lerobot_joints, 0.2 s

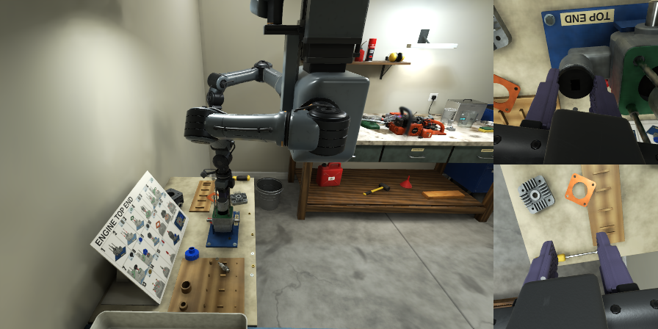R joints 116 72 -117 119 -74 16 47, 400 -325 302, -1 26 -97, 100 0 -1, 46. L joints 89 -11 -121 91 -59 -1 -3, 341 -88 107, 0 0 -100, 26 97 0, 37. Torso joints 719. Base. Camera 228 833 772, 1 -89 -46, -100 -2 0
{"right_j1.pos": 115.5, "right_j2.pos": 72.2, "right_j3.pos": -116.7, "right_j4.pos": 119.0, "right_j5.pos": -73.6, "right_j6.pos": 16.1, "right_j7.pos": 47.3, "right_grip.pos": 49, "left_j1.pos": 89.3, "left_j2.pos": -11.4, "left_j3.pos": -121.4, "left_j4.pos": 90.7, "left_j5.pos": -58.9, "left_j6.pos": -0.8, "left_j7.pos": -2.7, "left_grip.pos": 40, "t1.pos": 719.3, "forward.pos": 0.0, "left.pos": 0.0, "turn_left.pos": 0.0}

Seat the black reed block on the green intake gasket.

{"right_j1.pos": 115.5, "right_j2.pos": 72.2, "right_j3.pos": -116.7, "right_j4.pos": 119.0, "right_j5.pos": -73.6, "right_j6.pos": 16.1, "right_j7.pos": 47.3, "right_grip.pos": 49, "left_j1.pos": 89.1, "left_j2.pos": -11.5, "left_j3.pos": -121.5, "left_j4.pos": 90.6, "left_j5.pos": -58.8, "left_j6.pos": -0.9, "left_j7.pos": -2.8, "left_grip.pos": 50, "t1.pos": 719.5, "forward.pos": 0.0, "left.pos": 0.0, "turn_left.pos": 0.0}
